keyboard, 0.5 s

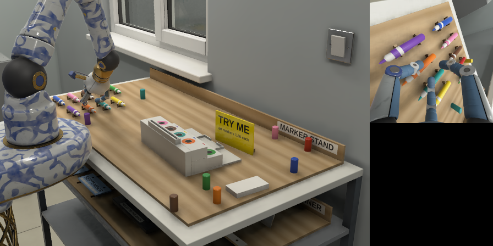R -359 547 1651, -41 71 57, 50 -35 79, 38, tips 0 -27 147, 23 13 146, -23 13 146. Base. Camera 612, -1 37 93, 100 2 0

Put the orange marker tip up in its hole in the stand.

> a4 f33 s3 e1 x18 thumb 0 12 0 index -8 -4 0 middle 8 -4 0
